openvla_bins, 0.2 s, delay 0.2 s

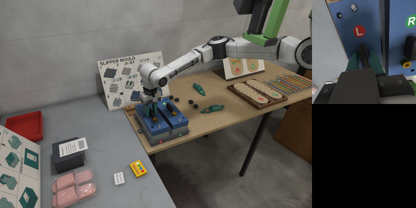R -27 42 1025, 0 81 58, 90 -25 35, 32. Base. Camera 717, 1 -81 -58

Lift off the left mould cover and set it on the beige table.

128 128 128 128 128 128 21 128 128 128
